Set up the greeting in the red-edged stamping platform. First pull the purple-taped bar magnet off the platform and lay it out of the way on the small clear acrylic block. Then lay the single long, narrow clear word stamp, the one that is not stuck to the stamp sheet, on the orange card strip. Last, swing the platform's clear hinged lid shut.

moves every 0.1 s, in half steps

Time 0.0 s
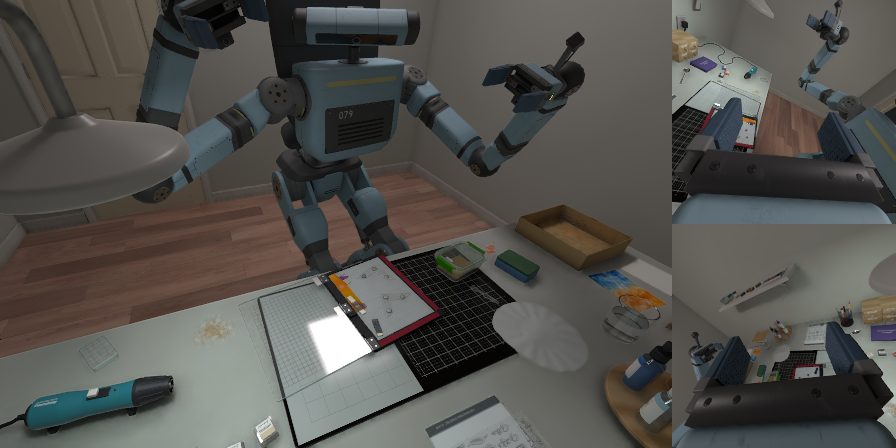C534 R460503391570507429431534436094e384589424 L589532424407507464464466587094e634606504

hold
R500504500 L500504500
R500516500e500516500 L500516500e500516500
R500530500e498528500 L500530500e500530498
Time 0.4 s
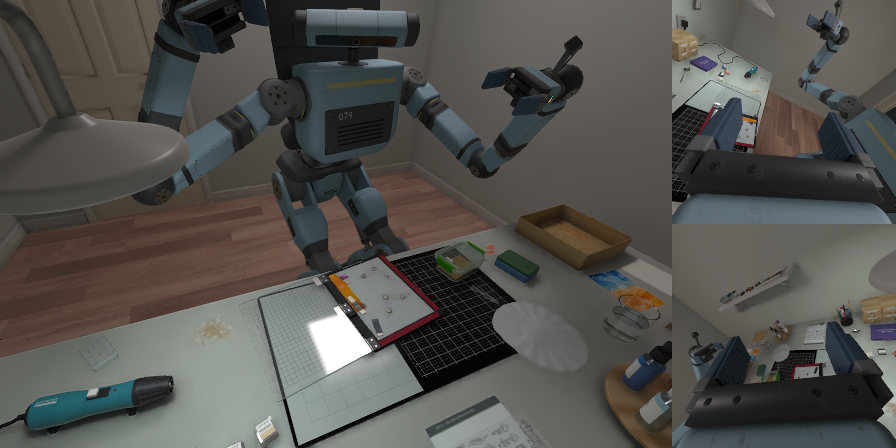C534 R460505391570507429431534436094e384591424 L589534424407507464464467587094e634607504

R500542498e500540500 L500542498e500542500
R500550498e506552500 L500550500e500546504
R500550500e506552500 L500550500e500546504
R500544500e502546500 L500544500e498544502
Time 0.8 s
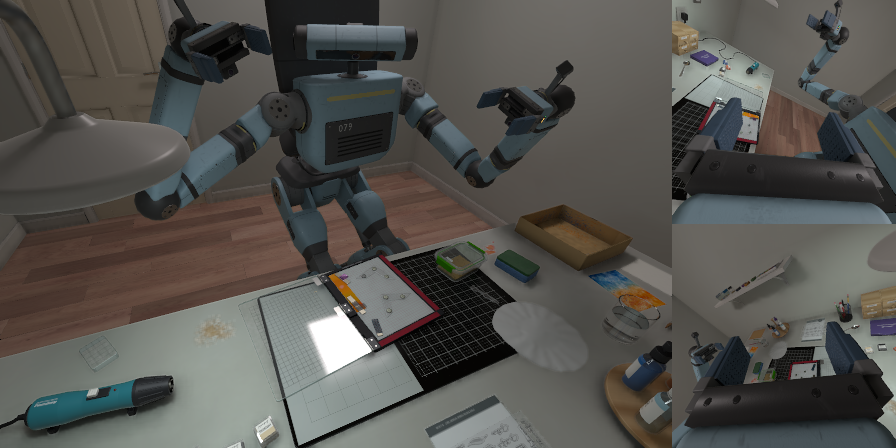C534 R460516391570507429431534436094e385602424 L589545424407507464464467587094e634618505

R500540500e500540500 L500540500e498540500
R500538502e498538500 L500538500e500538500
R500536502e498534500 L500536500e502536498
R500540500e498538500 L500538500e500540500
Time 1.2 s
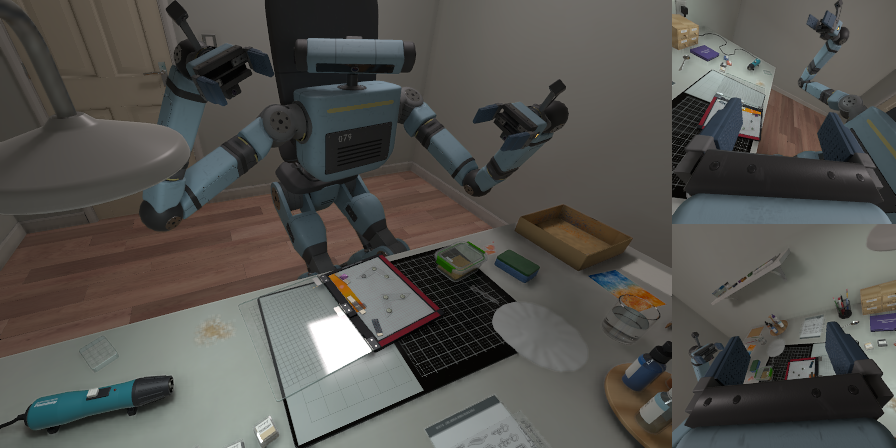C534 R460525391570507429431534436094e385611424 L589554424407507464464467587094e634626505

R500540498e500540500 L500540500e500540500
R500538500e500538500 L500540500e500540500
R500530500e496528500 L500532500e500534496
R500518500e492514500 L500518500e502522494
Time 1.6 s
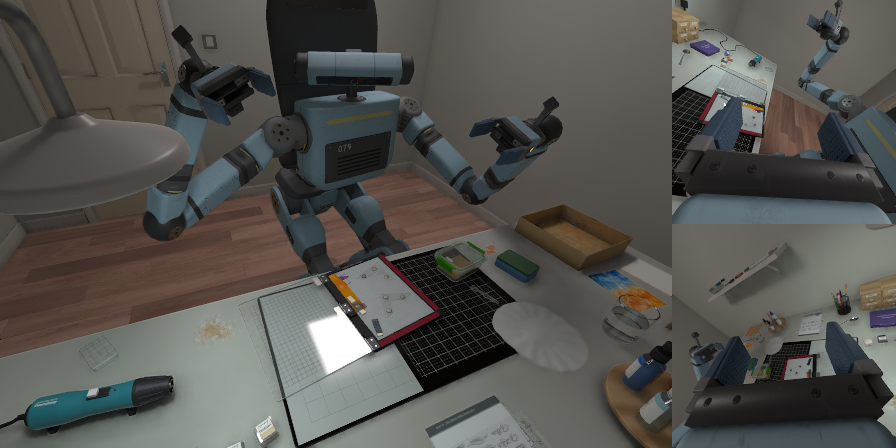C534 R460532391570507429431534436094e385619424 L589562424407507464464466587094e634635504

hold
hold
hold
hold
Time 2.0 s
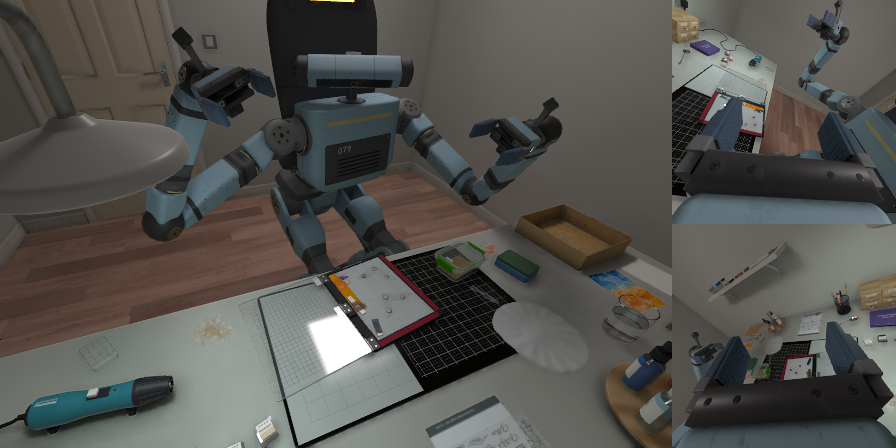C534 R460533391570507429431534436094e384619424 L589562424407507464464466587094e634636504

hold
R510520500504500506497
R522544500506498512490
R534566501510496516500
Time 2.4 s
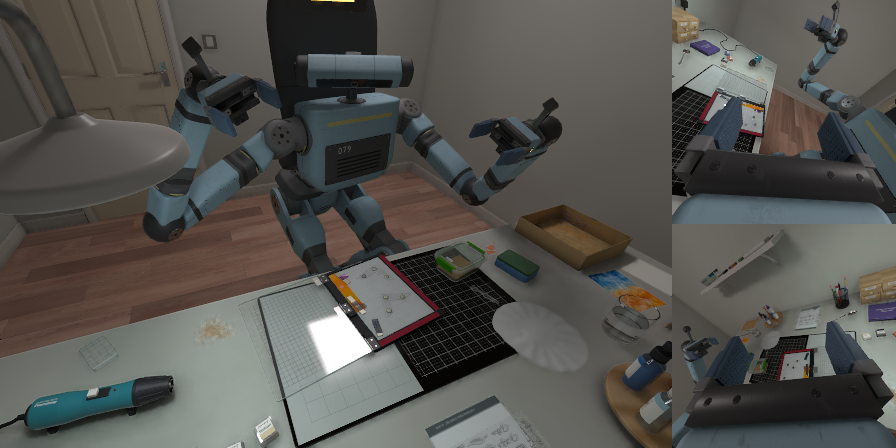C534 R464539391570514430430532436094e384620425 L589562424407507464464467587094e634636504

R544584499514496522483
R548592501514496524500
R548594503513496526478
R548596501515496526500e492502508
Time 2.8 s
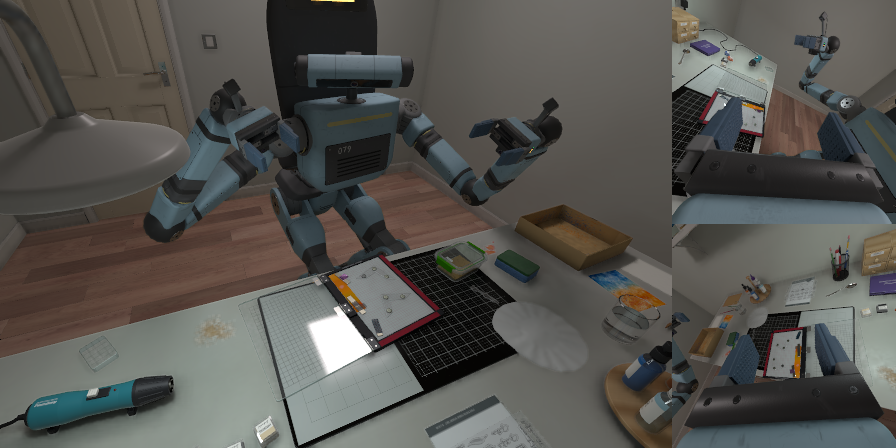C534 R474560391567534434426525437070e382623428 L589562424407507464464467587094e634636504

R548594501516496524494
R548594501514496524500 L500500500
R546594501513496526493
R546594501515494526500e492470494
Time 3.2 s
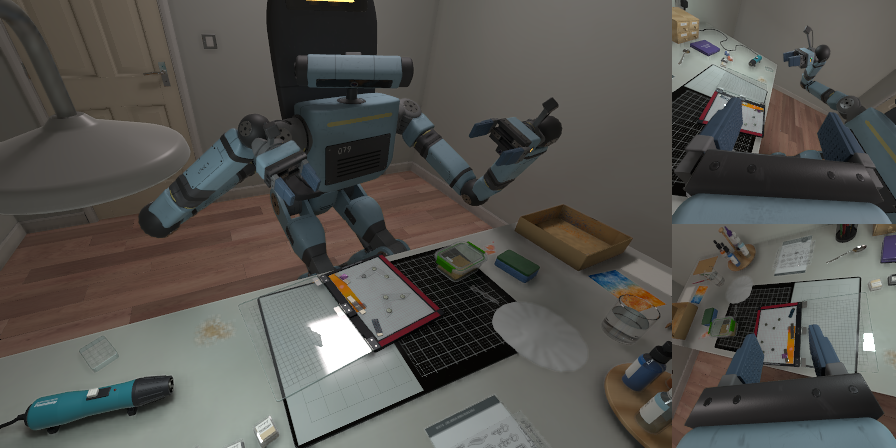C534 R485581391561553441424517437057e380619428 L589562424407507464464467587094e634636504

R546594501515496526493e506478482 L502500502
R546594503513496526500e525494472 L510502512
R546592503514496524493e541518469 L519502526
R548592501516496524500e553536467 L527500535
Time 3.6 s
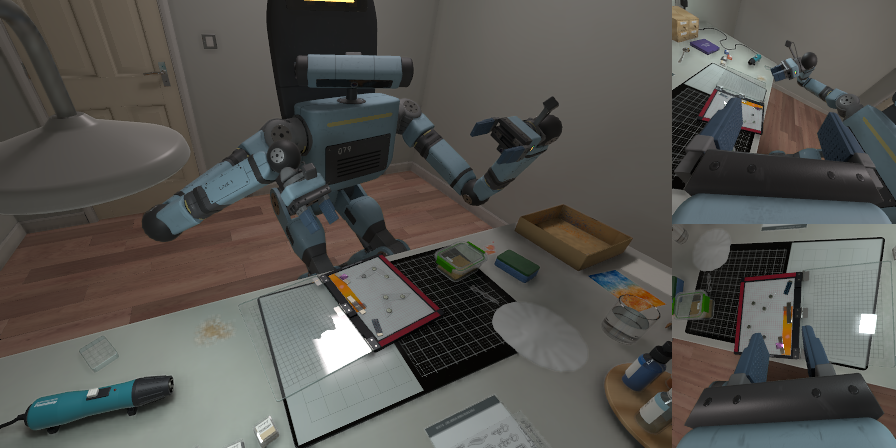C534 R496602392550570450423509436043e385619423 L591562428407507464464467587094e636637506

R546592501515494526492e561542469 L531500537
R544594503515494528500e563544471 L531500539
R544594503513496526500e565540475 L533500541
R542588501510498518500e548540489 L531500541
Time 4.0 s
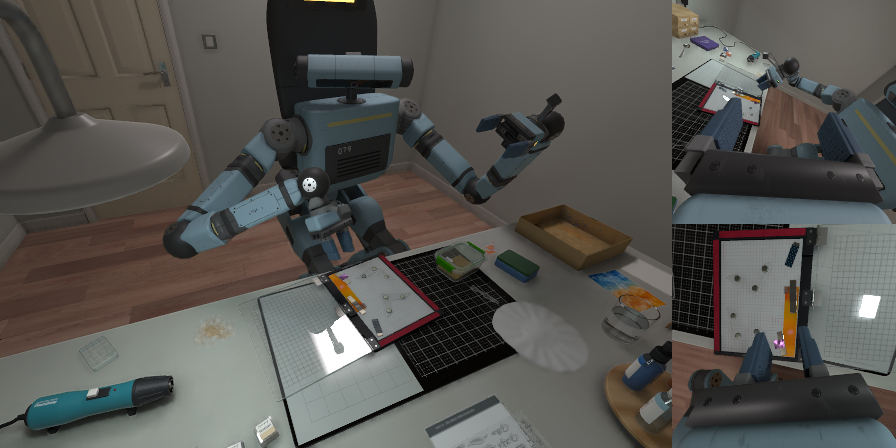C534 R506623392536584460425501434035e398628417 L599562437407507464463466587094e640639512

R536580501506498510500e534538501 L531500539
R526564503 L525500535
R518544500 L521500526
R508522500 L510500514
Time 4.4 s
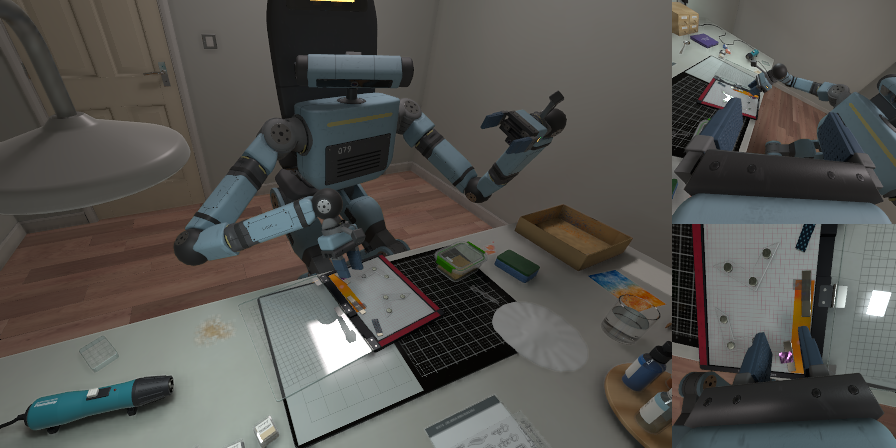C534 R511635392534586461425500434035e403635418 L604562443407507464463467587094e643640517

L502500504
R500500500
hold
R500502500500500500486
R498514500500502500500
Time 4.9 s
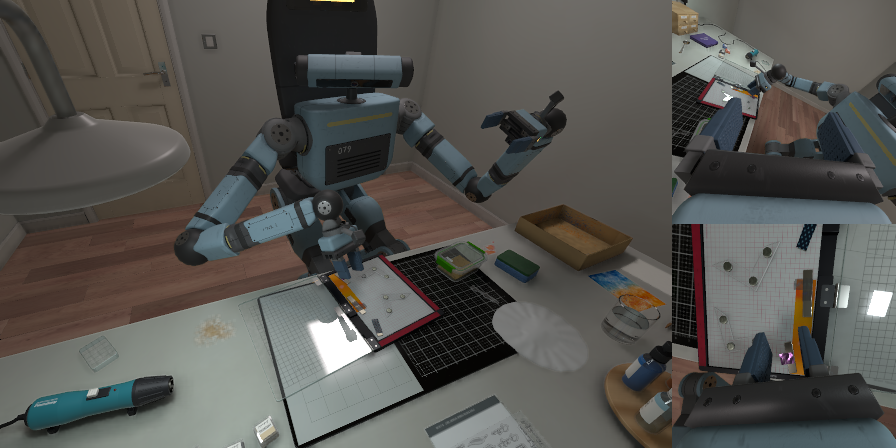C534 R511636392534586461425500434024e403635418 L604562444407507464464467587094e644640518

R496526500
R498530502500502500500
R498526502
R498520500
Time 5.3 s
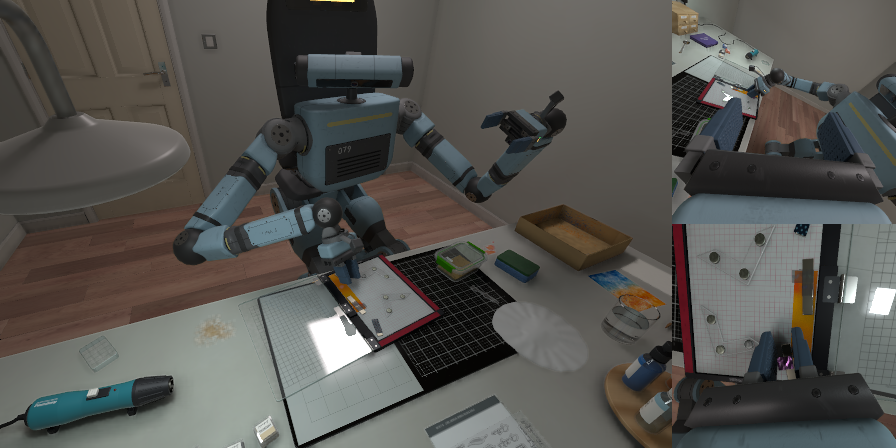C534 R510642392534586461424500435021e401636420 L604562443407507464464467587094e644640518

R500516500
R500508500
hold
hold
R500502498
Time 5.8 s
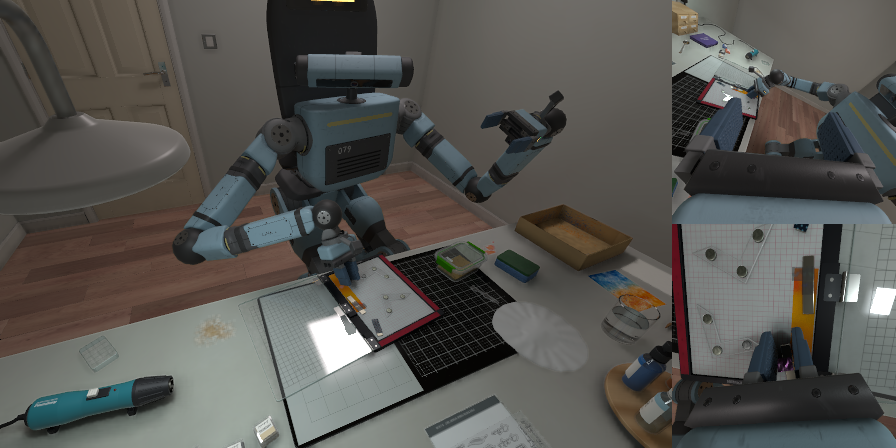C534 R510643392534585460424500435021e401637420 L604562444407507464464467587094e643640518

R500500498502502500497
hold
R500500500500500500500
R500500500500500500497
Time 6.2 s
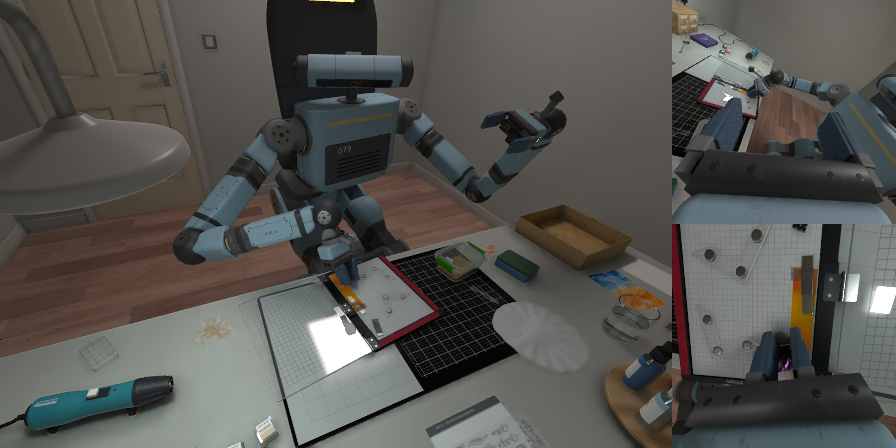C534 R510643392533586461424500435015e401637420 L604562444407507464464467587094e643640518

hold
R500500500500500500497
hold
R500500500500500500497
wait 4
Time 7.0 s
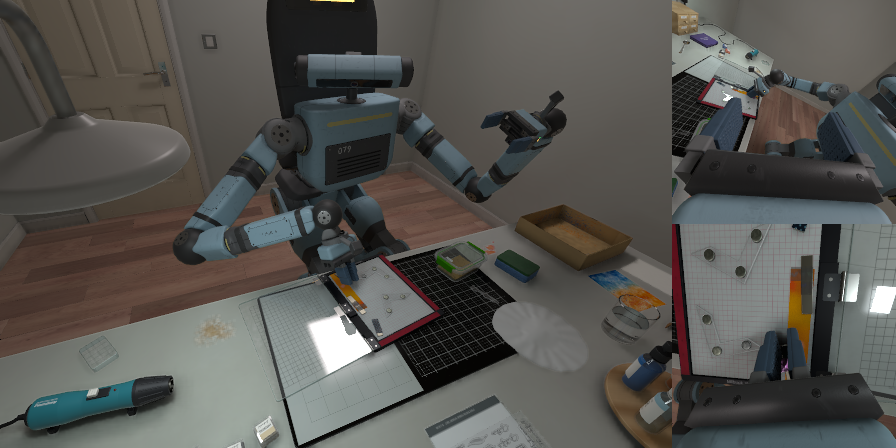C534 R510643392533586461424500435012e401637420 L604562444407507464464467587094e643640518

R500502500504500496500
R500502500508500490500
R498502498510500488500
R500502498510500488500
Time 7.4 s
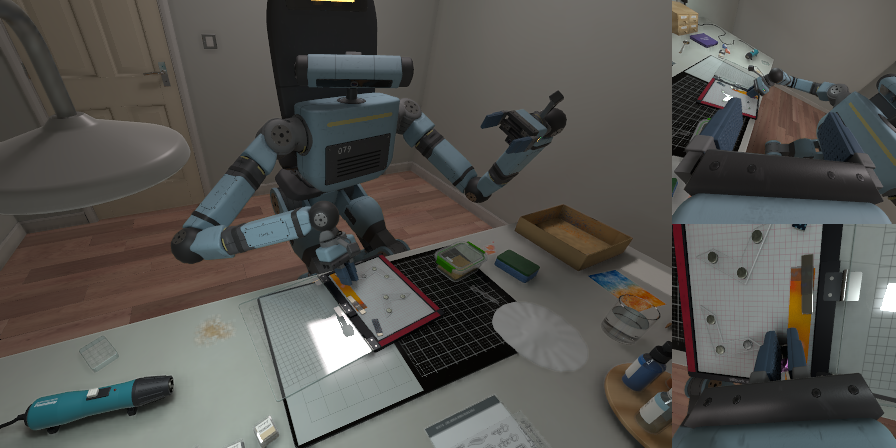C534 R510643392538586465424508436012e399636421 L604562444407507464464467587094e643640518

R500502500508500488500e490506512
R500500500506498492500
R500490500504498496500
R496474498
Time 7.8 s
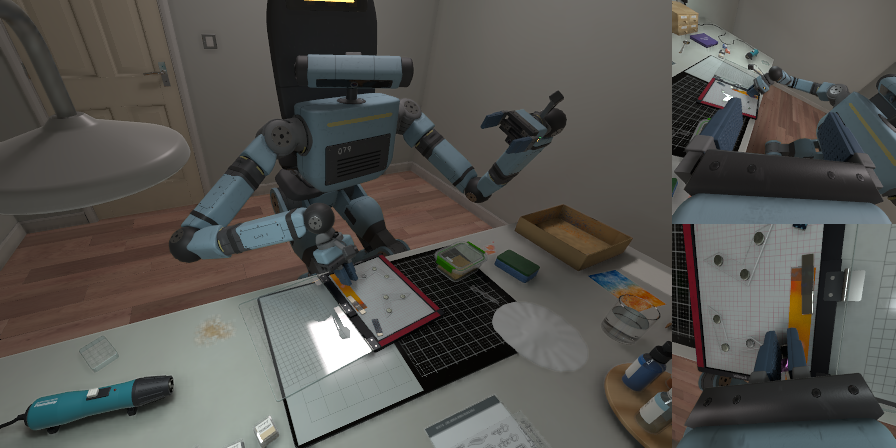C534 R510642392543585469425515436012e397637423 L604562443407507464464466587094e644640518

R482454494500506500500
R462446485500510502500
R439454473500514502500
R419470464498518504500e436444523
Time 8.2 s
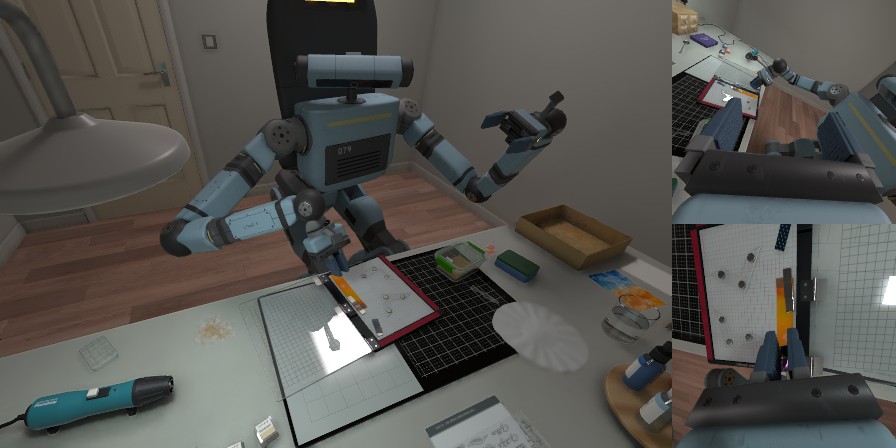C534 R502632388540585466420515441012e392629422 L604562443407507464464466587094e644640518

R407484462498518504500e421434536
R407494462498516504500e415420544
R415500464500514502500e427410543
R425502468500512502500
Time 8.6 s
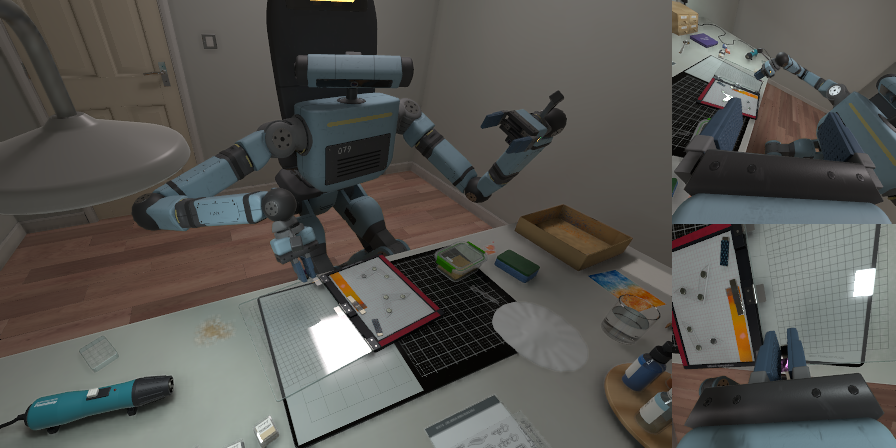C534 R482629380534586461413512452012e374612431 L604562444407507464464467587094e644640518

R435500473498510504500e443364533
R450498479498508502500e464322521
R462498483500506502500e488314516
R464498485500506502500e506356514
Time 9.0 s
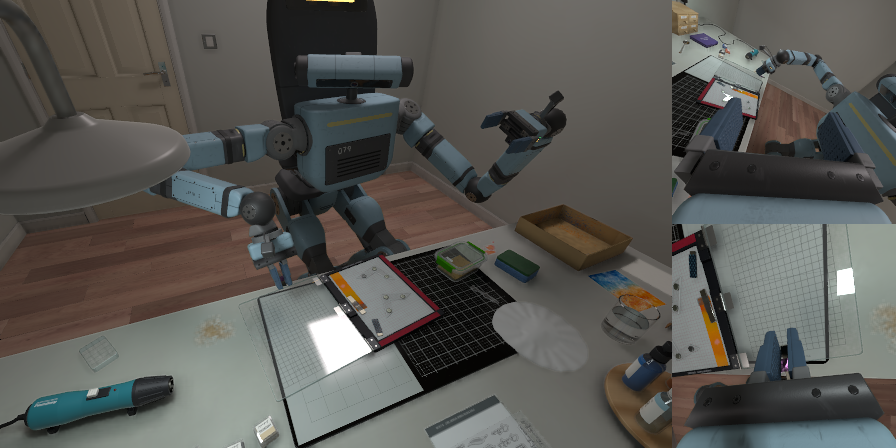C534 R470629375530586458410510457012e366576437 L604562444407507464464467587094e644641518

R464502485500506502500e504408516
R454500481500508502500e500436522
R435500473500512502500
R415500466498514502500
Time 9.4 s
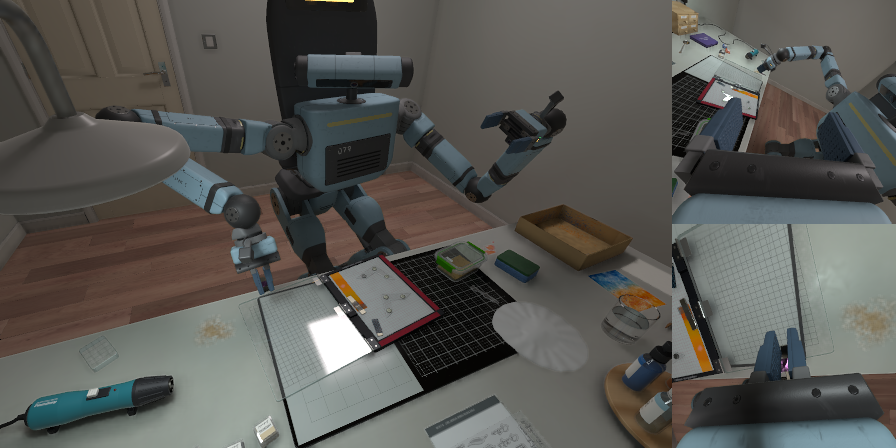C534 R459630370526586456407509463012e367558442 L604562443407507464464466587094e644640518

R405498462498514504500
R405500462500516504500
R405500460500516504500
R405500460498516504500
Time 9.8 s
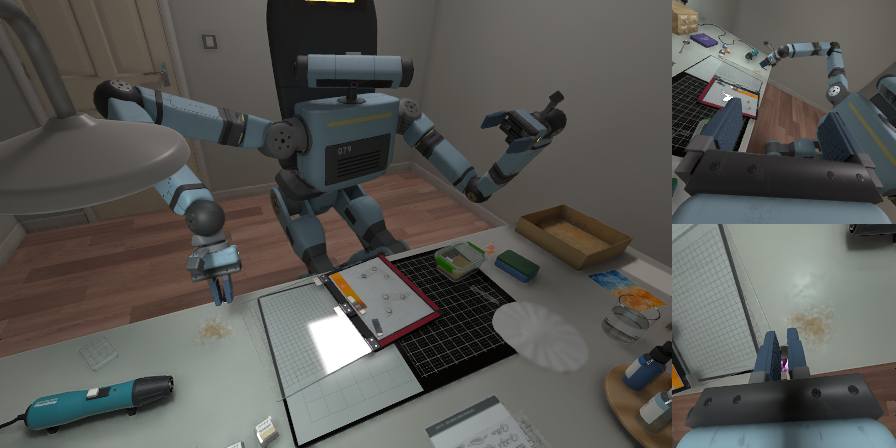C534 R438630362519586453404507474012e367546449 L604562443407507464464467587094e644640518

R405500462498516504500
R405500462498516504500
R405500460498516504500
R405500460500516504500
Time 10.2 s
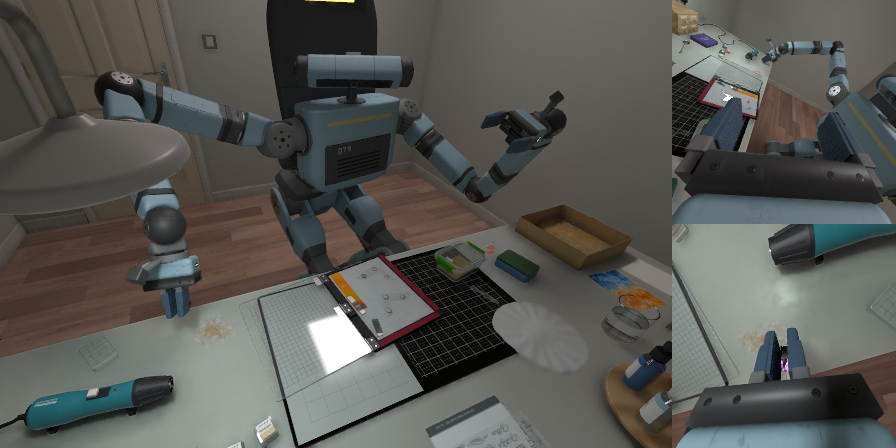C534 R417629353511586450401504486012e367543453 L604562444407507464464467587094e644640518

R405500462500516504500
R405500462498516504500
R405504462498516504500
R407510462498516504500e498512490
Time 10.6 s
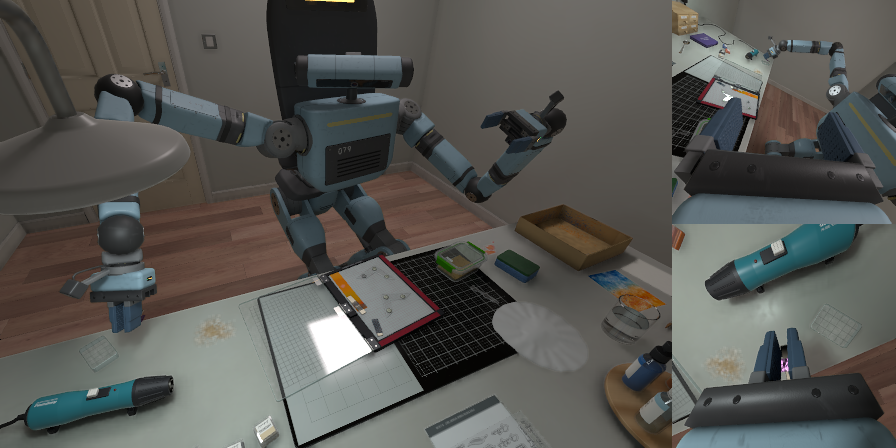C534 R395630345502586448400502498012e365545453 L604562444407507464464467587094e644640518

R413518464500514502500
R425526470500510502500
R446530479498506502500
R470528487
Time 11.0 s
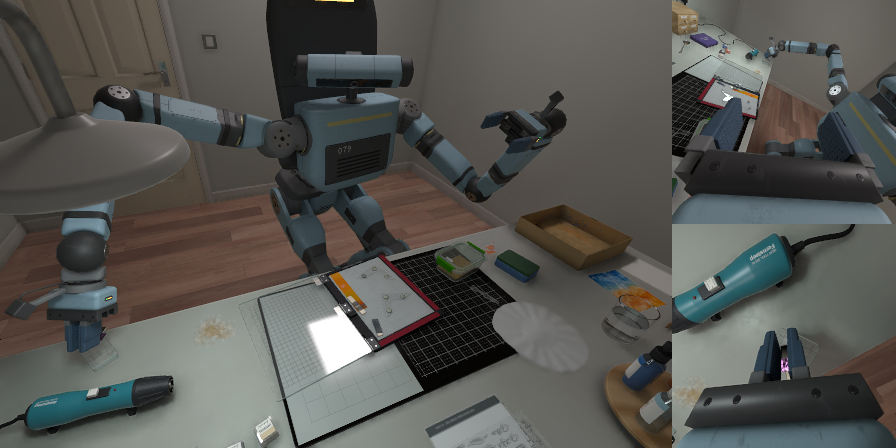C534 R379635338497585448400500506012e364551450 L604562443407507464464467587094e643640518

R488514494
hold
hold
hold
